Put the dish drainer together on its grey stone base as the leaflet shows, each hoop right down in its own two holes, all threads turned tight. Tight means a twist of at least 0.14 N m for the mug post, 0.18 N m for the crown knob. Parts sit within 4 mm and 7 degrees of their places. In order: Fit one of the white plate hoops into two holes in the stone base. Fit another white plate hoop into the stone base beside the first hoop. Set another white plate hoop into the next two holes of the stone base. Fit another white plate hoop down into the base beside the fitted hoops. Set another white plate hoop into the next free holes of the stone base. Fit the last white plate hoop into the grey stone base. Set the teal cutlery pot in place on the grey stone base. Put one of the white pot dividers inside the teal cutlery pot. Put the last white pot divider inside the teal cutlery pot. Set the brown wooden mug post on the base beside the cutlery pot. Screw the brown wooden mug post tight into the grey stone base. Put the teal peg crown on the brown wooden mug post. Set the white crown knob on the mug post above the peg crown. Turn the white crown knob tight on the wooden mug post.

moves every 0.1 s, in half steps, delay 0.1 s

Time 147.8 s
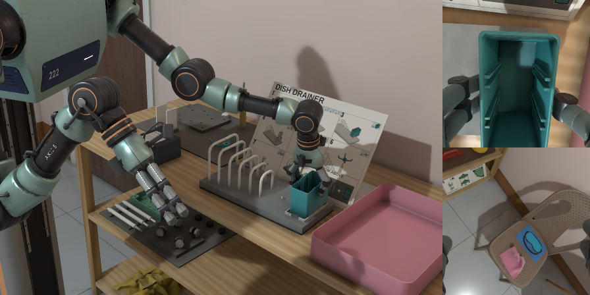C526 R479624444558575470512455412126t500425646i512574647m488574647e391638468 L562684566514598516575500434053t500535645i512465646m488466647e481611583

hold
L494492501
L487478505
L480474516500500500500
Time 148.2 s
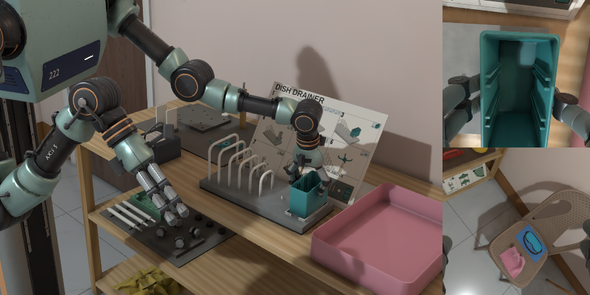C526 R479625444558576470513455412126t500425646i512574647m488574647e391638468 L562683566513598515575500434053t500535645i512466647m488466647e480612584

L469480527
L460484530
L465488528
L480494518
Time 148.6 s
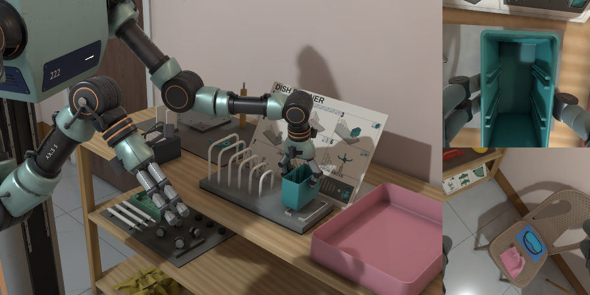C526 R479624445558575470512455412126t500425646i512574647m488574647e391638468 L555679571514598515575500434053t500535645i512466647m488466647e473621588

hold
hold
hold
hold
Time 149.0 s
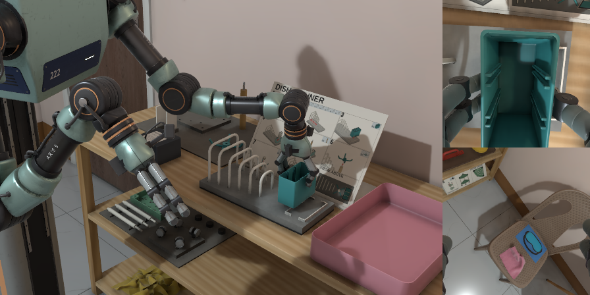C526 R479624444558576470513455412126t500425646i512574647m488574647e391638468 L554679573513598516575500434053t500535645i512466647m488466647e471623589

hold
hold
L498496500
hold
hold
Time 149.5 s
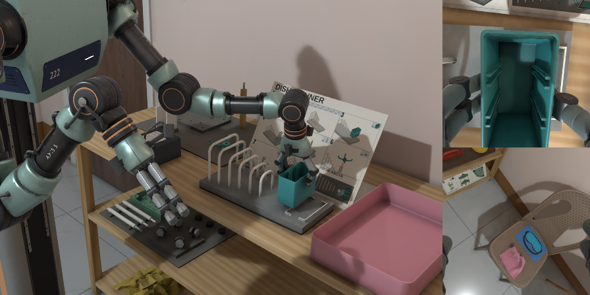C526 R479624444558576470512455412126t500425646i512574647m488574647e391638468 L554679573513598516575500434053t500535645i512466647m488466647e471623589

hold
L510496487492500497500
L521494474484502496500
L528494469480502496500
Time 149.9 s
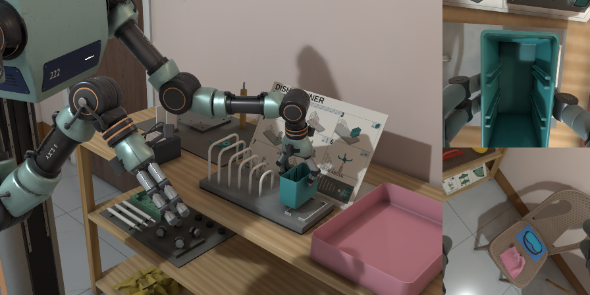C526 R479624444558576470512455412126t500425646i512574647m488574647e391638468 L556679571514598512575497434053t500535645i512466647m488466647e471623589

L525498471480500496500
L514504483
L502510496496500500500
L498510502
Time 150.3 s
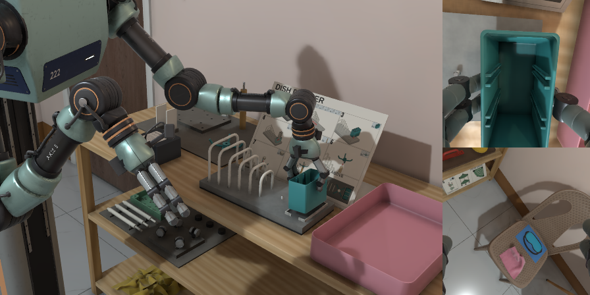C526 R479624444558576470513455412126t500425646i512574647m488574647e391638468 L560680566516599502575489435053t500535645i512466647m488466647e475619589

L498508504
L497504510
L496502516
L497502508508500503500
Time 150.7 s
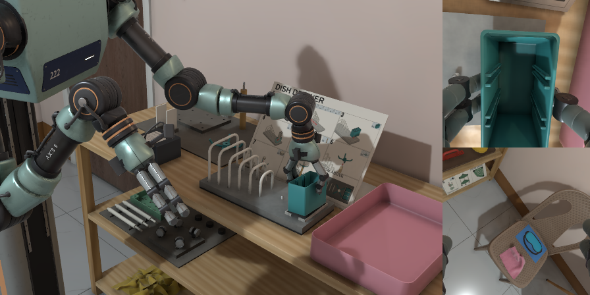C526 R479624444558576470513455412126t500425646i512574647m488574647e391638468 L560682567516599501575489435053t500535645i512466647m488466647e475619590

L501506494515500506500
R498498500 L501510488517500506500
L499510490514502504500
L498506496
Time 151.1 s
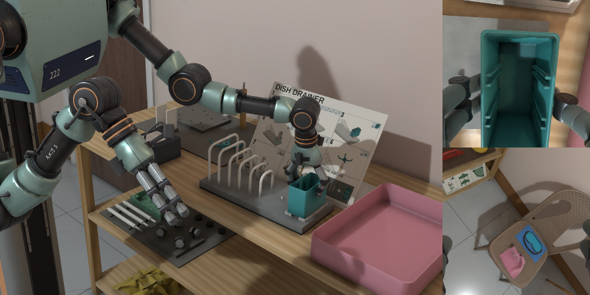C526 R479624444558576470512455412126t500425646i512574647m488574647e391638468 L561684566513599511575498434053t500536645i512466647m488466647e478615586

L498498502502500500500
hold
hold
L498498500t500488498i500510498m500510498
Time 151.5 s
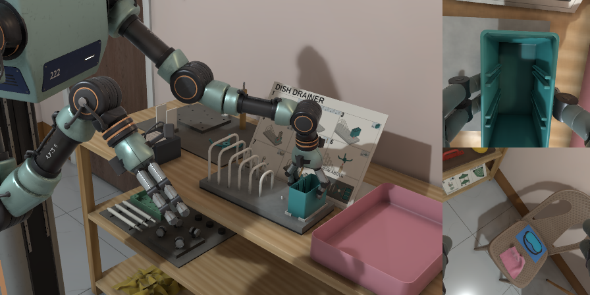C526 R479624444558576470512455412126t500425646i512574647m488574647e391638468 L561684565512598513575499433053t500536645i512466647m488466647e479613584

Lt500496500i500503500m500503500
Lt500501500i500499500m500499500
Lt500502500i500498500m500498500
Lt500503500i500497500m500497500
Lt500504500i500496500m500496500
Lt500508500i500492500m500492500
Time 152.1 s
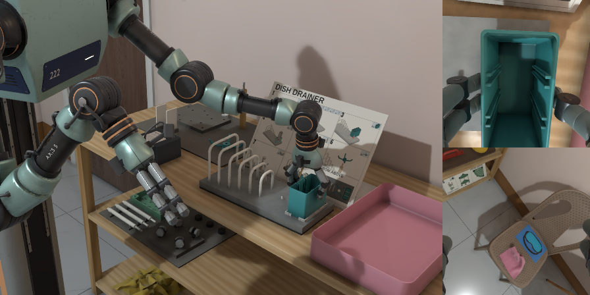C526 R479624444558576470513455412126t500425646i512574647m488574647e391638468 L561684565512598513575499433058t500538646i512463647m488464647e479613584

Lt500506500
Li500496500
hold
L496494502
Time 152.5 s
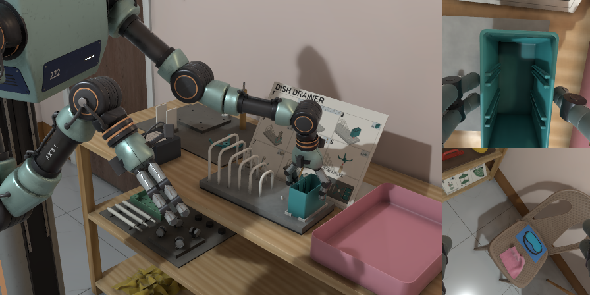C526 R479624444558576470512455412126t500425646i512574647m488574647e391638468 L561684565512598513575499433071t500545646i512457647m488457647e479613584

L494472499
L491446495
L491428493
L496420496500504500500t500496500i500504500m500504500
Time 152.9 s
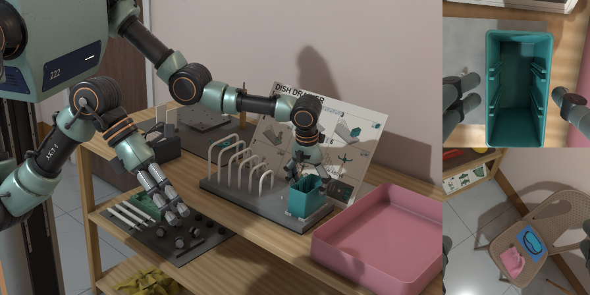C526 R479624444558576470513455412126t500425646i512574647m488574647e391638468 L560679565512598513575499433072t500545646i512457647m488456647e478615584

L513416508500516500500t500488500i500512500m500512500
L530408520500526500500
L539404529500532500500t500488500i500512500m500512500
L541408533500536498500t500488500i500513500m500512500
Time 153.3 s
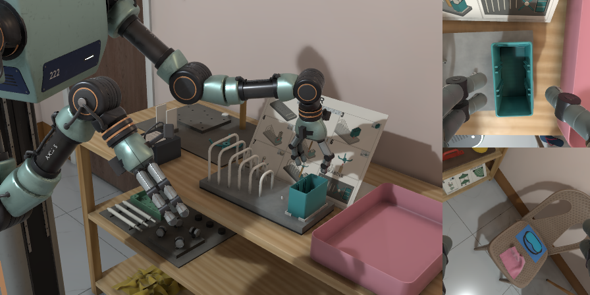C526 R479624444558576470512455412126t500425646i512574647m488574647e391638468 L563661566514598511567499426055t500536646i512465647m488464647e480613585

L538414535500538498500t500487500i500513500m500513500
L534422534500536496500t500497499i500503499m500503499
L532428536503536494500t500492498i500506498m500506498
L532436540503538494500t500498499i500502499m500502499
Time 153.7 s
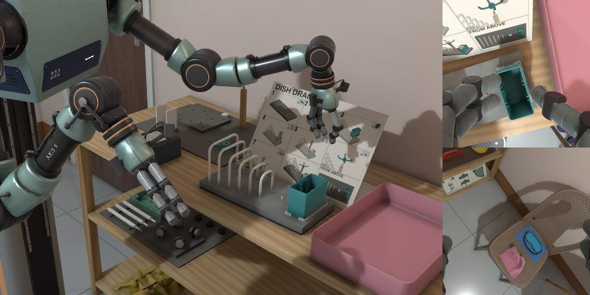C526 R479624444558576470513455412126t500425646i512574647m488574647e391638468 L572643572518598507545498411029t500524646i512478647m488477647e487605590

L531442544505538493500t500492498i500506499m500506499
L531448546505536493500t500489497i500509498m500509498
L529456548507536493500t500500501i500501501m500501501
L527462549507536493500t500500501i500501501m500501501
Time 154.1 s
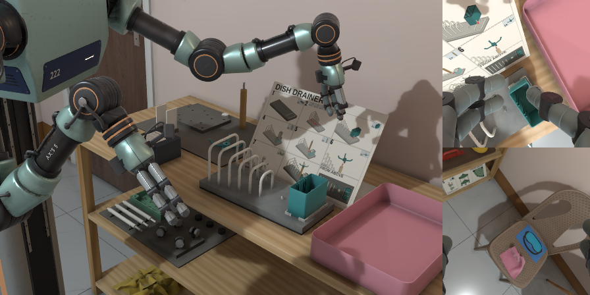C526 R479624444558576470513455412126t500425646i512574647m488574647e391638468 L579631581525597504518500402018t500517643i512482645m488482645e491599595

L524466551507536491500t500506503i500496502m500497502
L524470555509536491500t500503501
L521476559511534493500
L519480561511534493500
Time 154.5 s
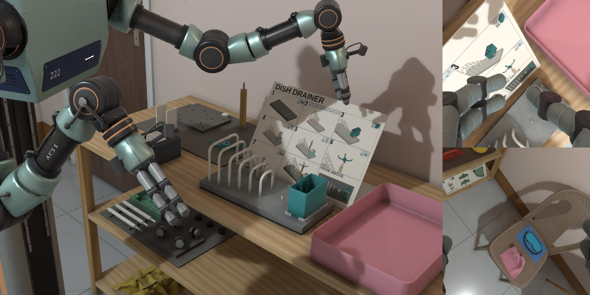C526 R479624444558576470513455412126t500425646i512574647m488574647e391638468 L586624592531595502492505400021t500519645i512482647m488481647e493596602

L515486562511536493500
L513490566511536493500
L506492567511534493500
L502494569513536493500
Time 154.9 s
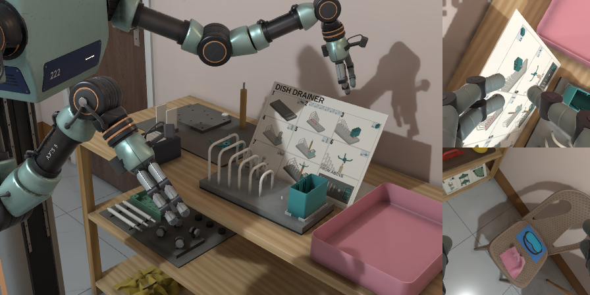C526 R479624445558576470513455412126t500425646i512574647m488574647e391638468 L590621605536593501467514407022t500520645i512481647m488481647e494594611

L498494570513536495500
L492496568512534497500
L484496567512536499500
L479494564512536501500
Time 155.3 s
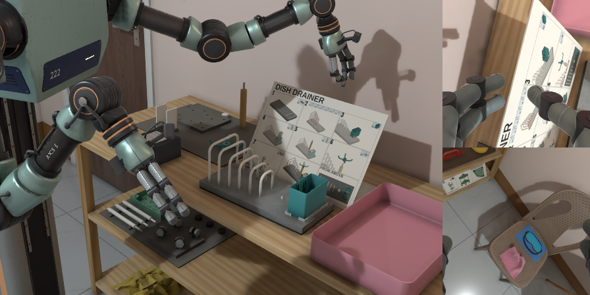C526 R479624445558576470513455412126t500425646i512574647m488574647e391638468 L590620620539592500445524420022t500520645i512481647m488481647e492594621

L475494558510534501500
L476494548508530501500
L483494528506518501500
hold
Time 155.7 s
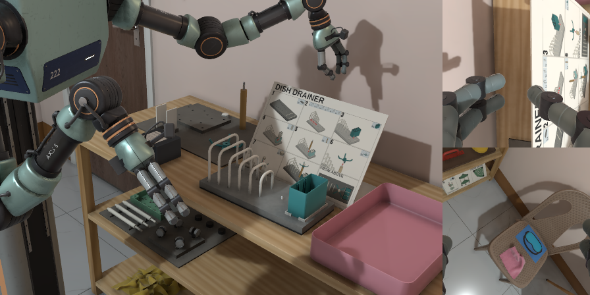C526 R479624445558576470513455412126t500425646i512574647m488574647e391638468 L586620633538592497427529438022t500520645i512481647m488481647e489594631

hold
hold
hold
hold
